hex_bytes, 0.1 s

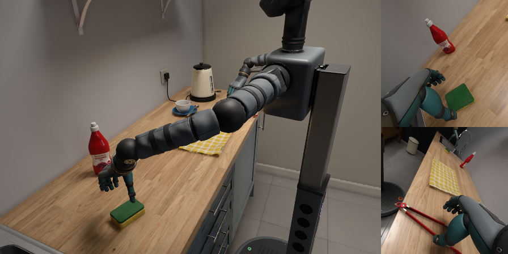R 251 562 1424, -4 100 -4, -70 -5 -71, 72, tips 15 4 125, 21 90 125, 4 90 125, -13 91 121, -28 92 108. L -231 532 631, 0 100 0, 73 0 -68, 82, tips 15 2 125, 21 -95 126, 4 -95 125, -12 -96 122, -27 -93 108. Camera 639, -2 45 89, 100 4 0

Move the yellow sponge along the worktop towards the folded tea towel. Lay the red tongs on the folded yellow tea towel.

8047FA81C80080080046C7FF8188008007E48008007F18007FF7F180080080080080C7FE839800800800265800800800800800800800800800800800800800800800
